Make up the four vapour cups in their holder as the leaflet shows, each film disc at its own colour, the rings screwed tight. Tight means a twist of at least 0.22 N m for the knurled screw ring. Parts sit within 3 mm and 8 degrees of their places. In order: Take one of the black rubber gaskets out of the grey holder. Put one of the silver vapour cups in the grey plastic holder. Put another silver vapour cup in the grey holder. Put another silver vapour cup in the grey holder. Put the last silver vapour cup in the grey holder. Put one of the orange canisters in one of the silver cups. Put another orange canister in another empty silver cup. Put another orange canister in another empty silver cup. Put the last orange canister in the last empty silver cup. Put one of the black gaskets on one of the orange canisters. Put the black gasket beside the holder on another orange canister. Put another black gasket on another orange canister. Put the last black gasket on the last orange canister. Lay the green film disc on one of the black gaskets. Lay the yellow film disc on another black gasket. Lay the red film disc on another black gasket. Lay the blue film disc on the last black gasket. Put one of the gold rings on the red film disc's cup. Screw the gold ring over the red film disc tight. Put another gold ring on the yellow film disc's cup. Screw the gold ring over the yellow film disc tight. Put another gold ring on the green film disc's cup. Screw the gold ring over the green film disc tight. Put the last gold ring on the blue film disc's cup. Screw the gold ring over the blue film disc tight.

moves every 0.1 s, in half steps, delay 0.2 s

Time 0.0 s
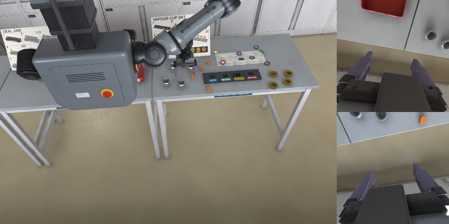C550 R513755530500600500600500503094e552632495 L438761561500600500600500503094e381730498

hold
B500500498
B502499493
B503498487
B505497480
B506496473
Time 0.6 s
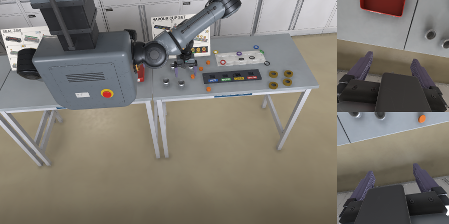C550 R515755529500600500600500501094e553632493 L441761561500600500600500501094e383730500

B507496467
B509495461
B511494455
B512493449
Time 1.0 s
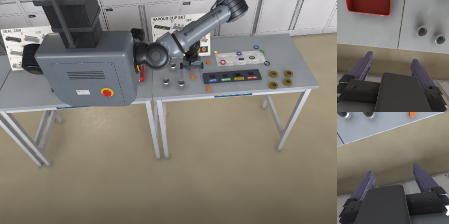C550 R523755523500600500600500493094e557632487 L452761561500600500600500493094e387730504

B512492444
B513491440
B514490435
B516490431
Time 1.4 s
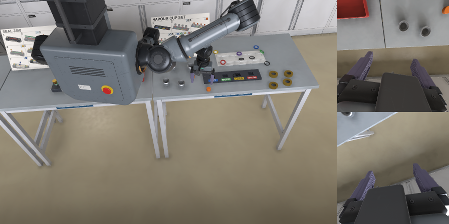C550 R537755511500600500597500477094e565632470 L473761560500600500597500477094e400730514

B516490427
B517489424
B517488422
B518488420
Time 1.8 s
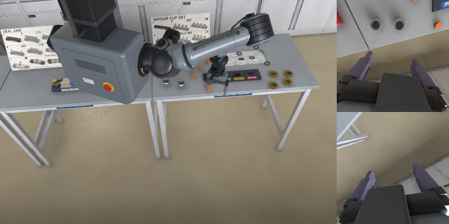C550 R553755491500600500590500457094e571632446 L501761553500600500590500457094e419730523

B518488418
B518488417
B518488417
B519488417
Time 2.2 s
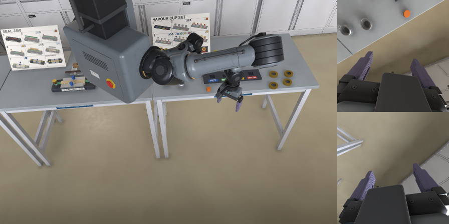C550 R566755465500600500577500436094e572632417 L530761538500600500577500436094e443730529

B519488417
B518488419
B517488420
B517488422
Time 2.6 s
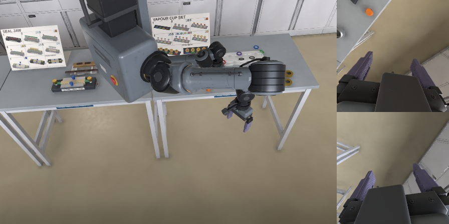C550 R571755435500600500558500418094e565632387 L556761515500600500558500418094e469730529

B517489425
B516490429
B515490432
B514490436
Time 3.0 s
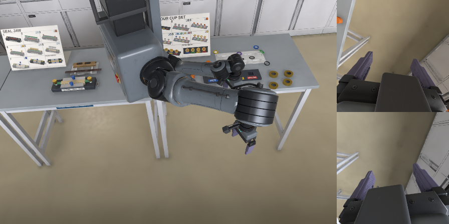C550 R570755407500600500537500407094e552632362 L573761488500600500537500407094e493730522

B513491441
B512493446
B511494451
B510494457
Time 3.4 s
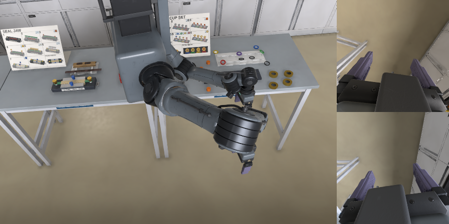C550 R562755384500600500517500401094e533632340 L583761462500600500517500401094e513730510

B508495463
B507496469
B506496475
B504497482
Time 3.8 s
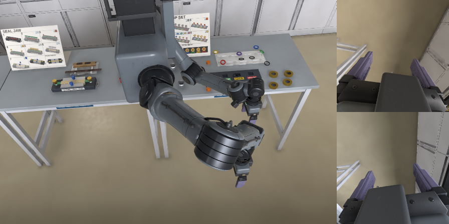C550 R557755372500600500506500400094e525632333 L586761448500600500506500400094e521730504

B503499489
hold
hold
hold
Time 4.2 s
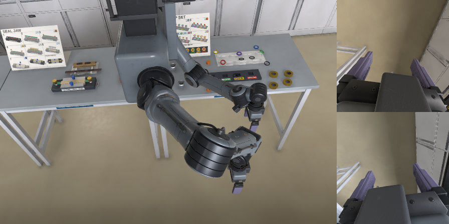C550 R554755367500600500501500400094e519632329 L586761442500600500501500400094e525730500

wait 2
E501500
E510500
E529501
E555502
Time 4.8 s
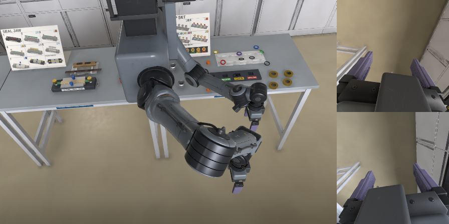C550 R554755368500600500501500400094e519632329 L587761442500600500501500400094e525730500

E583504
E609505
E632506
E649506
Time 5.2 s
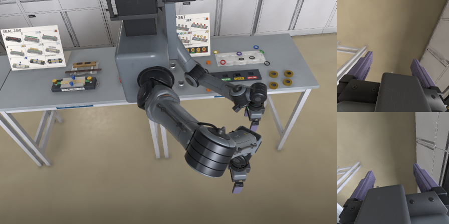C550 R554755368500600500501500400094e519632329 L587761442500600500501500400094e525730500

E662507
E669507
E670507
E665507
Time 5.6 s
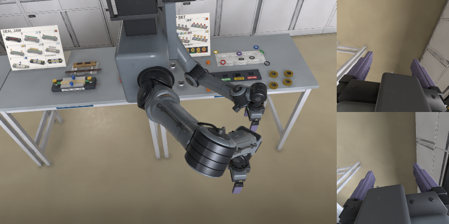C550 R554755368500600500501500400094e519632329 L587761442500600500501500400094e525730500

E654507
E638506
E617505
E592504
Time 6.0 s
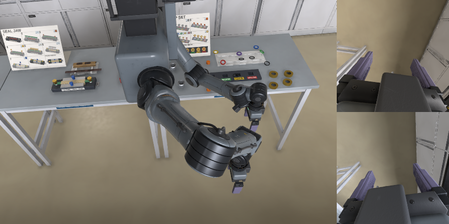C550 R554755368500600500501500400094e519632329 L587761442500600500501500400094e525730500

E563503
E535501
hold
hold
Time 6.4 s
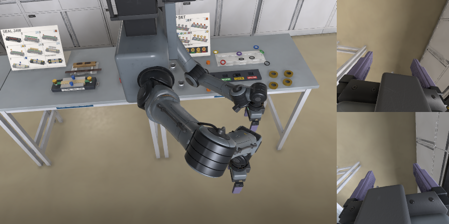C550 R554755368500600500501500400094e519632329 L587761442500600500501500400094e525730500

hold
hold
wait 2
L502506520500488500460
L505514548500478500460
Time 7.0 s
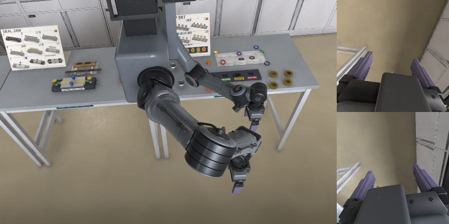C550 R554755368500600500501500400094e519632329 L587761442500600500501500400094e525730500

L509522577500486500460
L511526593500498500500
L509528595500504500464e465528547
L506518560500504500500e470520524
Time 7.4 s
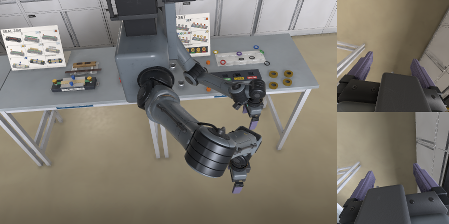C550 R554755368500600500501500400094e519632329 L588763452500600500511500401086e524733507

hold
L502500499
hold
hold
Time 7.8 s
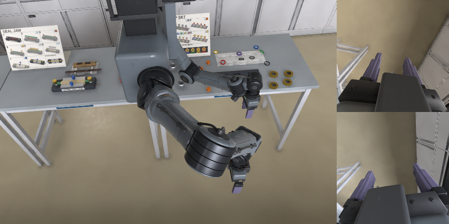C550 R554755368500600500501500400094e519632329 L589767465500600499509499400054e519737513

hold
hold
hold
hold
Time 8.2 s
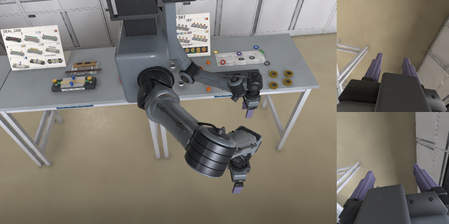C550 R554755368500600500501500400094e519632329 L589767465500600500509500400050e519737513

Le491502491
Le485506486
Le484506485
L500500503e485504486
L502506520500484500500e486504498
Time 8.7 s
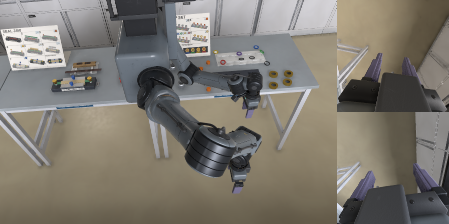C550 R554755368500600500501500400094e519632329 L589767465500600500509500400050e517738512

L506512543500466500500e487508517
L510520572500458500500
L511526593500456500500
L512528602500468500500
